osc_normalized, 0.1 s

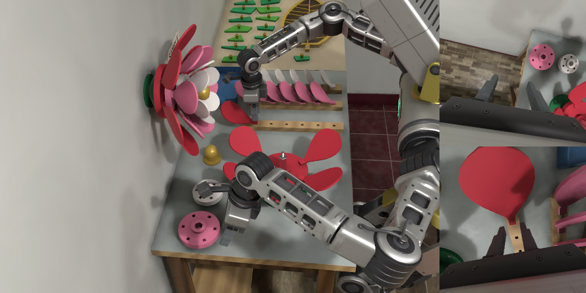R 538 -164 61, -5 0 -100, 13 -99 0, 31. L 459 412 212, 34 4 -94, 13 -99 0, 60. Base. Camera 209 1012 1086, 27 -67 -69, -95 -28 -10

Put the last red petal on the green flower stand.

[-0.001, -0.002, -0.009, 0.000, 0.000, 0.000, 0.45, 0.000, 0.000, 0.000, 0.000, 0.000, 0.000, -0.09, 0.000, 0.000, 0.000]
